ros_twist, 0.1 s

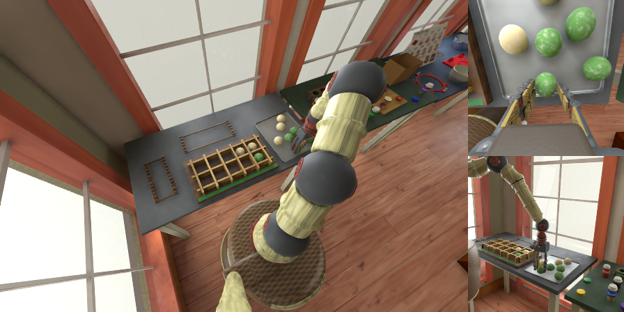R 408 -418 849, 0 1 -100, 4 -100 0, 51. Base. Camera 39 158 1727, 46 -20 -87, -39 -92 0

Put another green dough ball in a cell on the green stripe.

twist: {linear: {x: 0.005, y: 0.100, z: 0.193}, angular: {x: 0.00, y: 0.00, z: 0.00}}
gripper: {position: 0.051}
cmd_vel: {linear: {x: 0.000, y: 0.000}, angular: {z: 0.00}}
